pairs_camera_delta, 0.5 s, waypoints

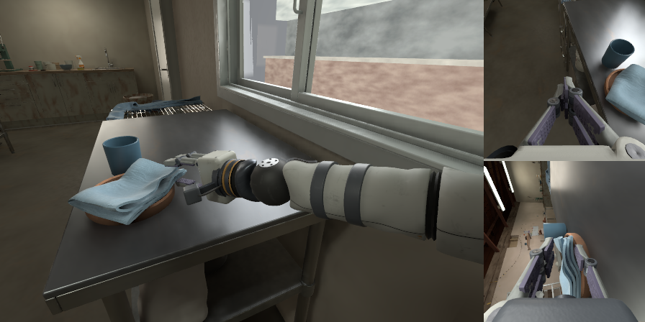R -129 23 488, -76 -3 65, 19 94 28, 38. L -447 -18 329, -18 33 93, 97 -11 22, 0. Head 21 25. Camera 285, 0 -90 -43

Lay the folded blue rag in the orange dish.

R: position x=+81 y=-13 z=-76 rotation rx=+1.3 ry=-1.0 rz=+1.3 | L: position x=+0 y=+0 z=+0
